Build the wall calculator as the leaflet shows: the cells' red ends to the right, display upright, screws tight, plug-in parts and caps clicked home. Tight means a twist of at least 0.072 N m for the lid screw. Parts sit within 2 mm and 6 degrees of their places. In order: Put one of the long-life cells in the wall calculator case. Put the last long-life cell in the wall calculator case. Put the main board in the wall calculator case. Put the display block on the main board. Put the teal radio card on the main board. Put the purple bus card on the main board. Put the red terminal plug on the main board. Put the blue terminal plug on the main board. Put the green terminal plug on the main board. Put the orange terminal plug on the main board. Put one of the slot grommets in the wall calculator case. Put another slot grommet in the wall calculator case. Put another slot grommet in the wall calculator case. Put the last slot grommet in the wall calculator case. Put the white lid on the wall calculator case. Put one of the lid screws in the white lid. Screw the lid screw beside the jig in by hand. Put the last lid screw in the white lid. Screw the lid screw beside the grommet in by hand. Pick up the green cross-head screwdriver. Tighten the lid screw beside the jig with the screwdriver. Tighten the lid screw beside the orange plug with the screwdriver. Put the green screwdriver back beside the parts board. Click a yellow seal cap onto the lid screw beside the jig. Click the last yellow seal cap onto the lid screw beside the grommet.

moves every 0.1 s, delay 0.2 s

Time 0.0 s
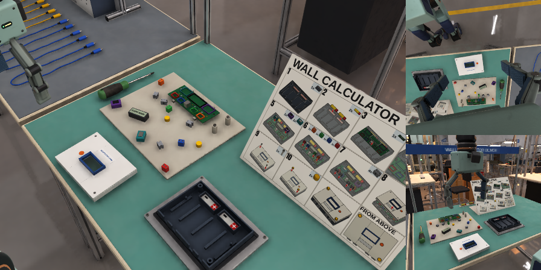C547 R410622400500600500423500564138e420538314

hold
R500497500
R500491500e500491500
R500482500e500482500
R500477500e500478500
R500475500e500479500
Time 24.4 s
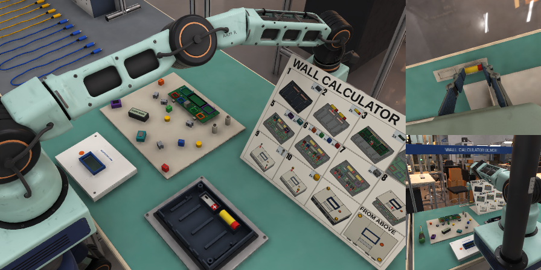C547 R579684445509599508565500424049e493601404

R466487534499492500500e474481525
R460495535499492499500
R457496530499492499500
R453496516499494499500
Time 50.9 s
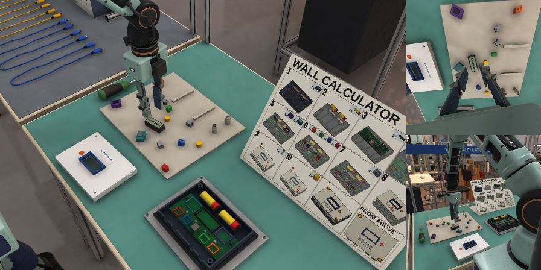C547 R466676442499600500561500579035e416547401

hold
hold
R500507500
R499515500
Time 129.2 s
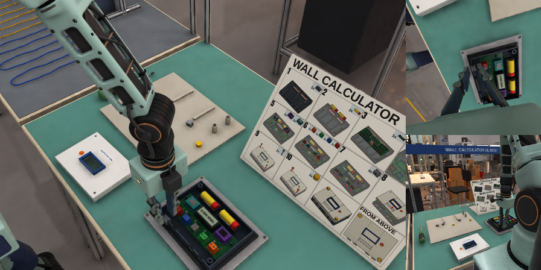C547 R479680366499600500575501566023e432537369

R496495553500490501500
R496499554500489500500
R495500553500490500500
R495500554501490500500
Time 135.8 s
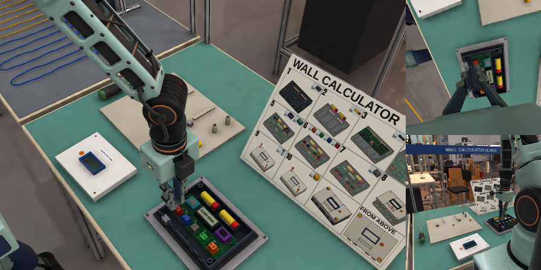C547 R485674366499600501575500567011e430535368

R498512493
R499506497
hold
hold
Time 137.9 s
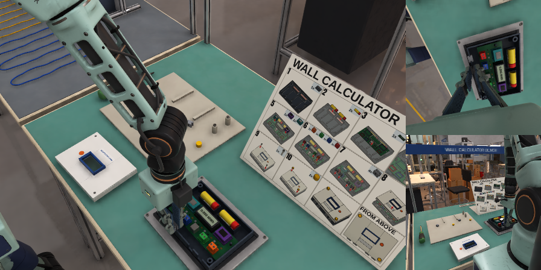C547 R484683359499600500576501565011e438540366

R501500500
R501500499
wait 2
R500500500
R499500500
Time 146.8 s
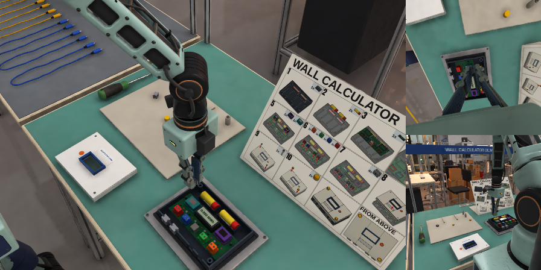C547 R495672378500600501570499571011e434539373

R501509453500504500500
R499515461499503500500
R497518474
R496516485499501500500
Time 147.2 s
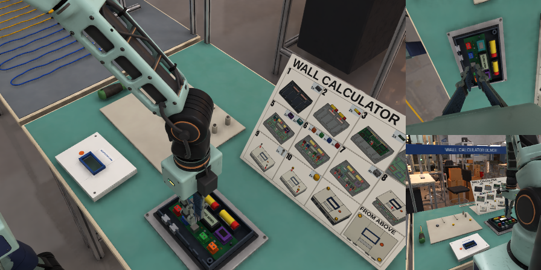C547 R496674356500600501575499566011e437539363

R497511493
R498506497
hold
hold
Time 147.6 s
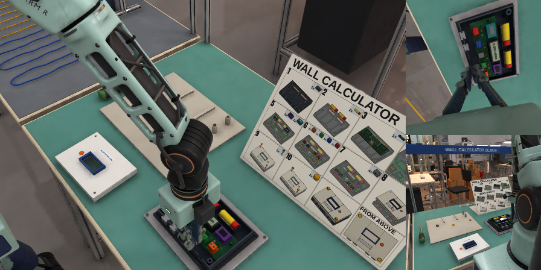C547 R495681348500600500576500565011e442541360

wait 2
R500503500
R499506499
R499507499
R499505500
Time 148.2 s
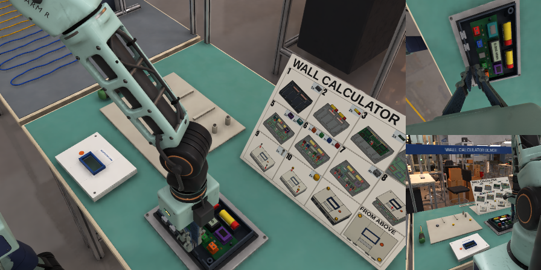C547 R494682348500600500576500565011e442542360

hold
R500503500
hold
hold
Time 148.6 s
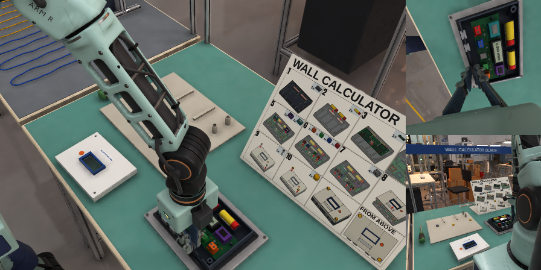C547 R494683348500600500576500565011e444543360

R500504500
R500507500
R500507500
R500504500
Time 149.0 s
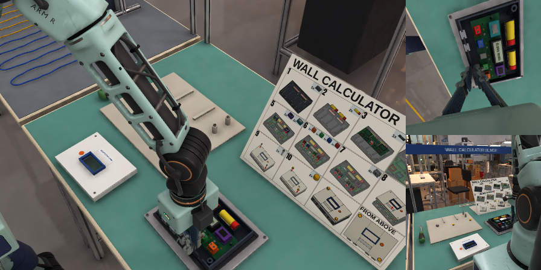C547 R494684348500600500576500565011e444543360

R500502500
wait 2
R500501500
R500500500500500500515
R500500500500500500506
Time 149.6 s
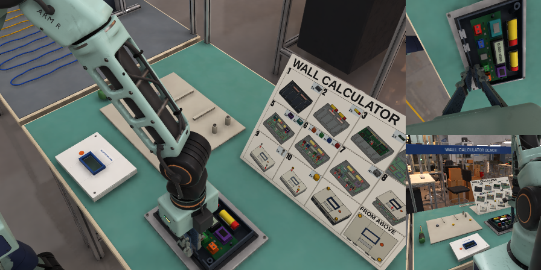C547 R494686348500600500576500565011e445544360

hold
hold
R500499500
R500493500
R500486501500499500506
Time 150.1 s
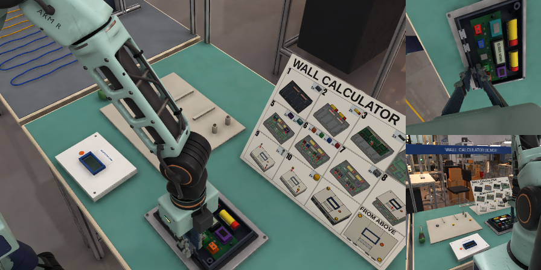C547 R494686348500600500576500565017e445544360

R499476505500495500500
R498469510500490500500
R495472521500485500500
R492482531500483501500
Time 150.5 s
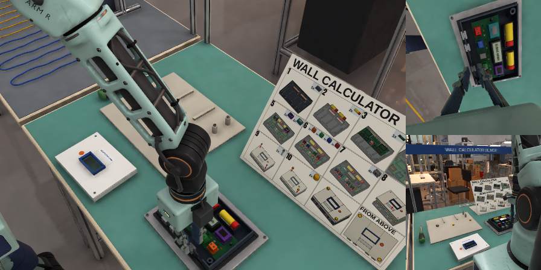C547 R494680348500600500574500567023e441541360

R491490538500481501500
R491495539500481500500
R491499539500481500500
R491500540500481500500
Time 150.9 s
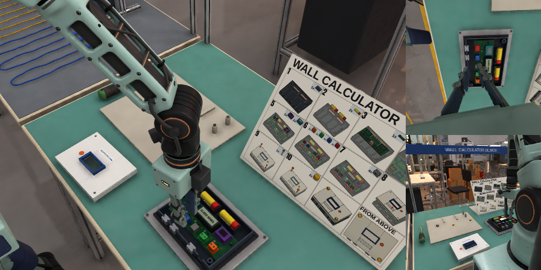C547 R491671360500600500555500583023e433535363

R491500540500482500500
R490500540501482500500
R491500539501482501500
R491500539500481501500
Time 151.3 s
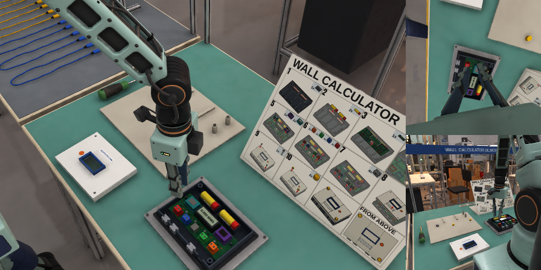C547 R487671378500600500530500595023e429535368

R491500540500481500500
R491500539500482500500
R491500539501481500500
R491501539501481500500
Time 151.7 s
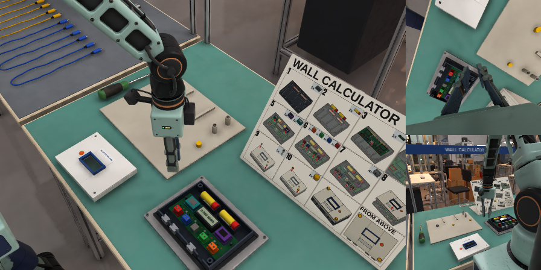C547 R483671395500600500502500600023e428536373

R491500539500482500500
R490500540500482500500
R491500539500481500500
R491500540501481500500
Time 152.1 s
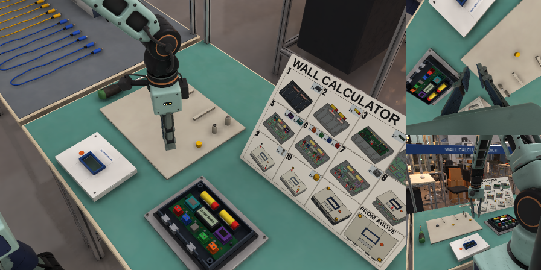C547 R479671412499600500474500597023e427538379

R491500539501482500500
R491500540501481500500
R491500540500481500500
R491500539500482500500
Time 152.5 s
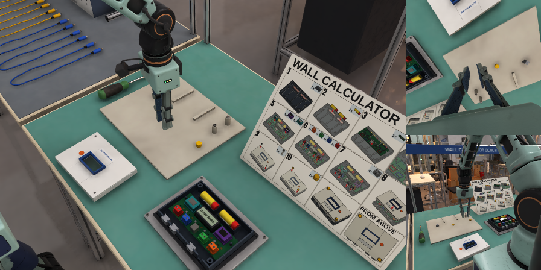C547 R475671429499600500448500586023e427541385

R491500539501482500500
R491500540501481500500
R491501538500481500500
R490501539501482500500
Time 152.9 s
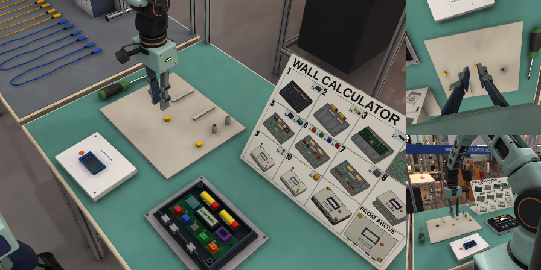C547 R471671446499600500426499567023e428547392

R491502539501482500500
R491504539501482500500
R493510534500484500500
R493515528501487500500
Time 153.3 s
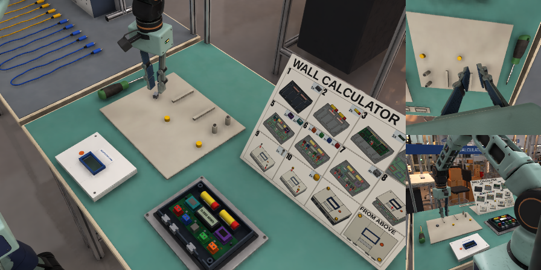C547 R467671463499600500410499544023e429554399

R496516516501493499500
R499512506
R500506501
R500502500
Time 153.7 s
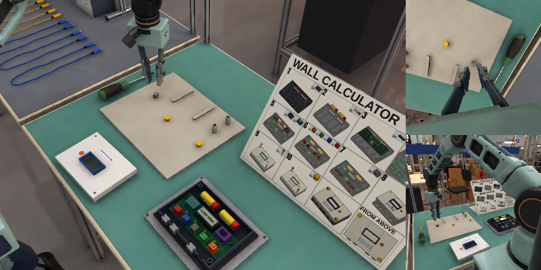C547 R464676475499600500404499527023e430563407

hold
hold
hold
R500507500
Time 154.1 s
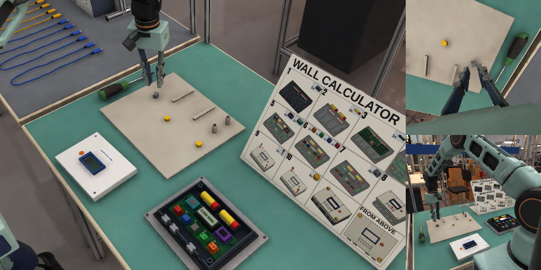C547 R464678475499600500404499527023e430564407

R499515500
R499522499
R500524499
R500519500
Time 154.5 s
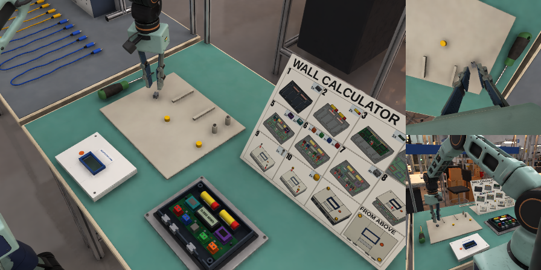C547 R464681475499600500404499527024e430565408

R500512501
R500505500
hold
hold
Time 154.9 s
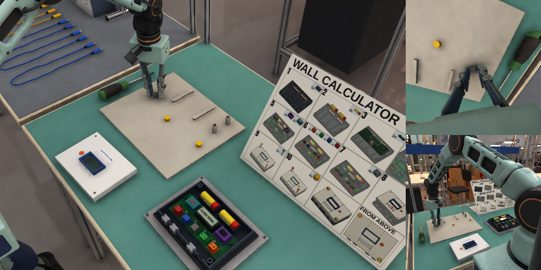C547 R464689475499600500404499527023e432570410

R500500500500500501477
hold
R500500500500500500500
hold
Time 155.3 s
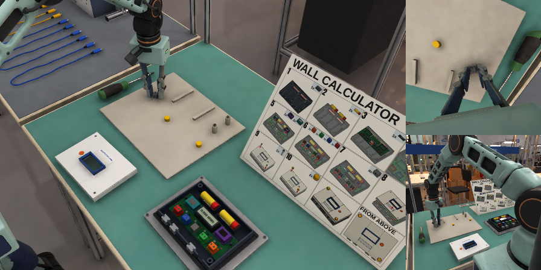C547 R464689475499600500404499527023e432570410

hold
hold
hold
hold
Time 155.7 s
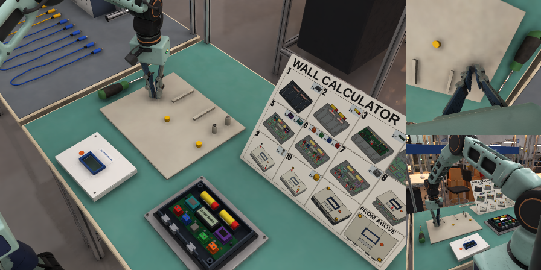C547 R464689475499600500404499527011e432570410

R500493500
R500484499500499500500
R502470494500495500500
R504460488500492500500
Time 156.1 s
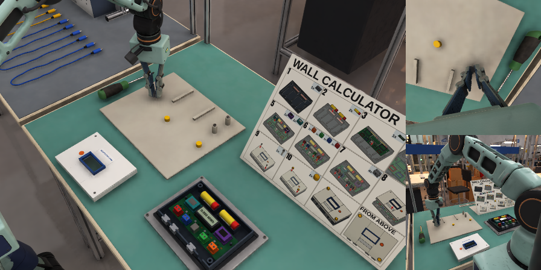C547 R464687475499600500404499527011e432569409

R508461474500490500500
R512470461499490500500
R514484453499490501500
R515493449499490501500
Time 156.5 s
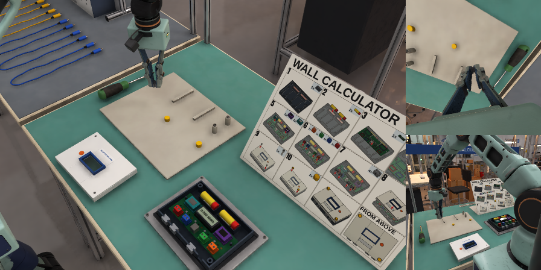C547 R466672467500600501401500515011e431558402

R515499448499490501500
R516500447499489500500
R516500447500489500500
R516500447500490500500
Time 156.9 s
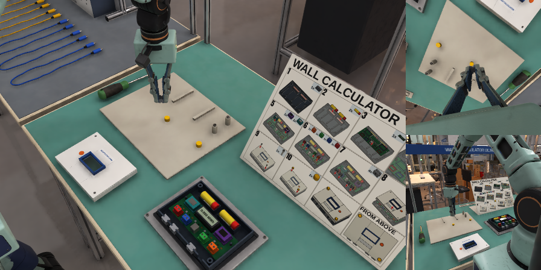C547 R473669445499600501400499499011e433547388

R515500448499490500500
R515500447499489500500
R515500448500490500500
R516500448500490500500
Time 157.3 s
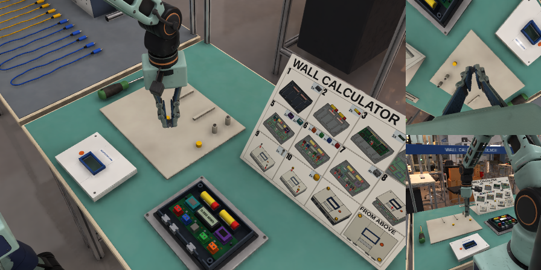C547 R480669422500600501402500483011e435541374

R516500447499490500500
R516500447499490500500
R516500447499490500500
R515500448499489500500
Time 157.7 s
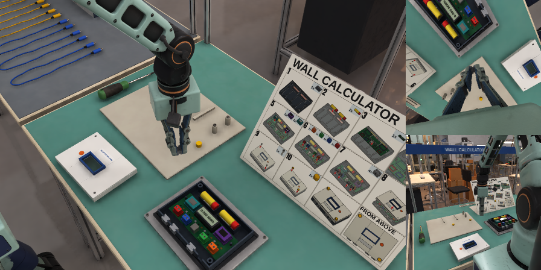C547 R487669399500600501405500468011e437538361

R515500448499489500500
R515500447500490500500
R516500447500490500500
R515501448499490500500
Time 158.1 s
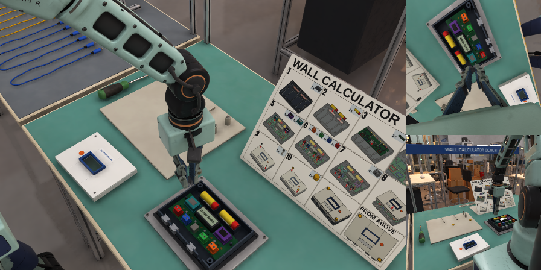C547 R493669376500600501412500453011e438537349

R513506448499489500500
R510512451500490500500
R506520459500493499500
R501524471499496499500
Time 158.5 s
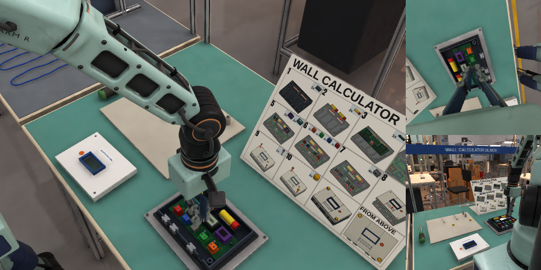C547 R499671353499600501420500440011e440538337

R497521485
R497514493
R498506497500500500500
hold
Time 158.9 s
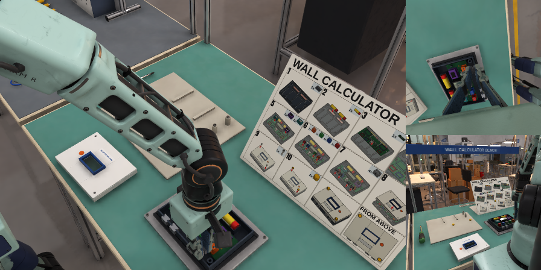C547 R500680343500600500424500435011e444542330

hold
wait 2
R499503500
R499506499
R499507499
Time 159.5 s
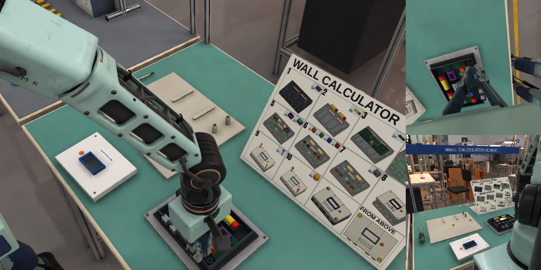C547 R500681342500600501424500435011e445543330

R500505499
R500503500
hold
hold
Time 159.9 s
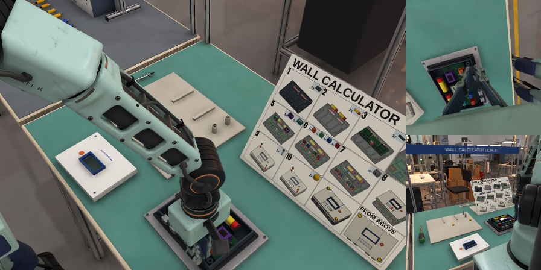C547 R499683342499600501424500435011e446544329

hold
R500503500
R500506500
R500507500
R500505500
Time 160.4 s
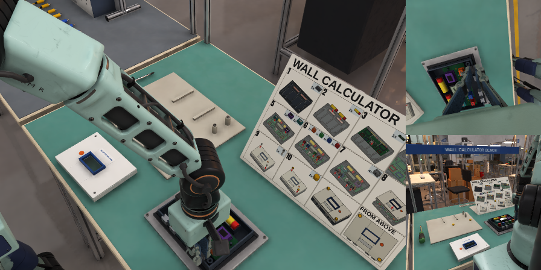C547 R499684342500600501424500435011e447545329

hold
R500501500
hold
hold
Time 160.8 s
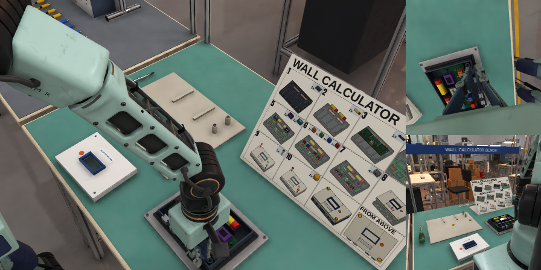C547 R499686342500600501424500435011e448546330

R500500500
R500500500500500500514
R500499500500500500506
hold
R500500500
R500499500
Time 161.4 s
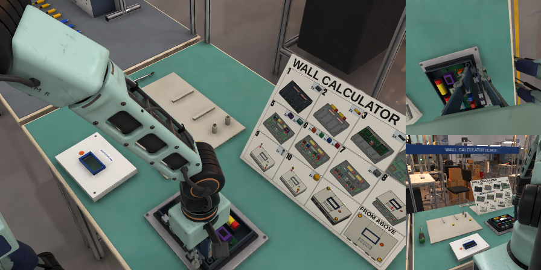C547 R499686342500600501424500435017e448546330

R500494500
R499486500500500500534
R495473504
R490463510500499500500
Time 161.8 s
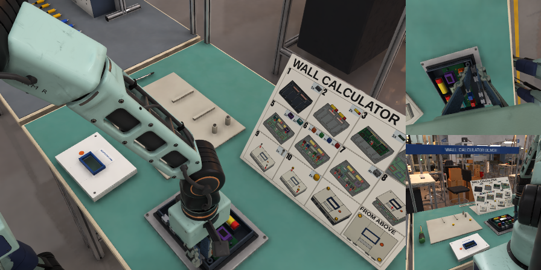C547 R499684342500600501424500435018e447545330

R478467520
R468478530500499501500
R462490537500499501500
R460497538
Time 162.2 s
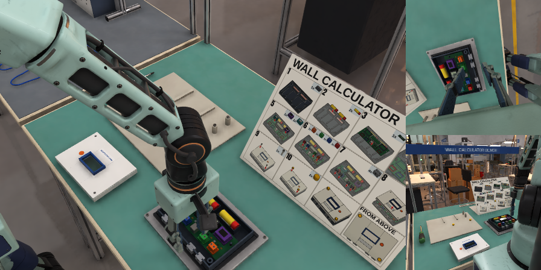C547 R492671348500600500424500435051e437536332

R460500537500499500500
R460500537
R460500538500499501500
R461500537500498501500
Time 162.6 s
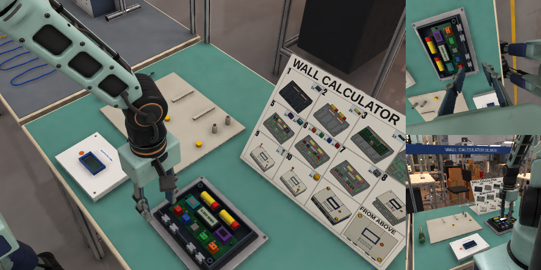C547 R475669364501600500425500433051e427530340

R461500537
R460500537501499501500
R460500537
R461500537501499501500
